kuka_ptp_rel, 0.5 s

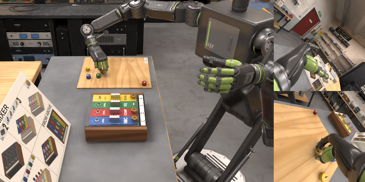R joints 85 67 -113 54 141 -83 -119, 411 -496 28, -1 1 -100, -5 100 1, 21, tips 15 26 124, 24 61 126, 6 64 125, -10 40 66, -22 39 60. L joints 22 28 19 138 43 -62 92, 469 254 419, 63 -77 9, -76 -64 -13, 96, tips 15 12 123, 21 -106 124, 4 -106 125, -13 -107 122, -28 -104 102. Torso joints 456. Base. Camera 1007 710 782, -47 -69 -55, -83 56 2

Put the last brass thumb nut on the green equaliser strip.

R: PTP_REL {A1 15.27, A2 6.77, A3 0.34, A4 13.88, A5 -8.68, A6 -2.84, A7 10.45}
R: GRIP(3.0)
R: SET_thumb({thumb_x 0.3, thumb_y 7.7, thumb_z -1.9})
R: SET_index({index_x -0.6, index_y -1.7, index_z -1.1})
R: SET_middle({middle_x 0.2, middle_y -4.2, middle_z -1.2})
R: SET_ring({ring_x 0.0, ring_y 0.0, ring_z -4.5})
R: SET_little({little_x 1.0, little_y 0.1, little_z -4.7})
L: PTP_REL {A1 0.00, A2 0.07, A3 0.08, A4 0.01, A5 0.09, A6 -0.01, A7 0.03}
